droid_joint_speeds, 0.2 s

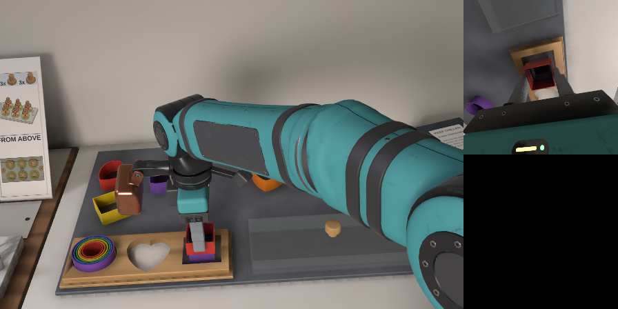R joints -23 -3 115 0 68 -59, 563 212 68, 0 0 -100, -99 13 0, 48. Camera -168 233 734, 82 -10 -57, -16 -99 -6

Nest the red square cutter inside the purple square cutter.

[-0.01, 0.01, 0.03, 0.00, -0.04, 0.01, 0.65]
